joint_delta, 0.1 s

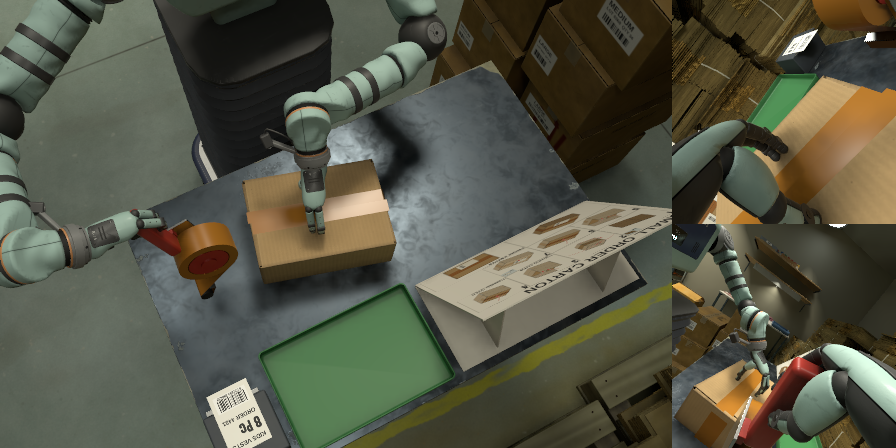R joints 34 66 -11 77 -88 115 80, 434 -347 1097, -14 46 -88, 20 88 43, 16, tips 6 25 103, 18 52 105, 4 54 105. L joints 56 15 -63 94 50 -97 94, 457 -70 916, 2 0 -100, -96 28 -2, 65, tips 13 -1 104, 18 -77 105, 3 -78 105. Torso joints 316. Base. Camera 912 -281 2092, -32 19 -93, 46 89 2

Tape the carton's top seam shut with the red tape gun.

R608489410458431510478485t510534483i499481491m500489495 L495499494493492511498485t502497501i500500500m500501501 B500500500
